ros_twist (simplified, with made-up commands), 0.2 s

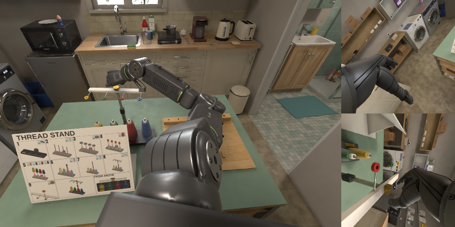R 427 -670 328, 44 -63 -63, 83 56 2, 27, tips 12 12 105, 12 68 105, 5 36 63, -8 34 56, -18 32 50. L 446 158 582, 0 0 -100, -100 0 0, 81, tips 13 10 103, 18 -89 104, 3 -90 105, -11 -90 102, -24 -88 86. Base. Head -80 42. Camera 66 -84 726, 13 -73 -67, -98 -17 0

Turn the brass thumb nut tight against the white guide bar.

right_twist: {linear: {x: -0.001, y: 0.004, z: -0.031}, angular: {x: -0.27, y: -0.20, z: 0.03}}
right_gripper: {position: 0.023}
right_thumb: {thumb_x: 0.000, thumb_y: 0.012, thumb_z: 0.000}
right_index: {index_x: 0.000, index_y: -0.006, index_z: 0.000}
right_middle: {middle_x: 0.000, middle_y: 0.000, middle_z: 0.000}
right_ring: {ring_x: 0.000, ring_y: 0.000, ring_z: 0.000}
right_little: {little_x: 0.000, little_y: 0.000, little_z: 0.000}
left_twist: {linear: {x: 0.000, y: 0.000, z: 0.000}, angular: {x: 0.00, y: 0.00, z: 0.00}}
left_gripper: {position: 0.081}
left_thumb: {thumb_x: 0.000, thumb_y: 0.000, thumb_z: 0.000}
left_index: {index_x: 0.000, index_y: 0.000, index_z: 0.000}
left_middle: {middle_x: 0.000, middle_y: 0.000, middle_z: 0.000}
left_ring: {ring_x: 0.000, ring_y: 0.000, ring_z: 0.000}
left_little: {little_x: 0.000, little_y: 0.000, little_z: 0.000}
cmd_vel: {linear: {x: 0.000, y: 0.000}, angular: {z: 0.00}}
head: {pan: 0.00, tilt: 0.00}
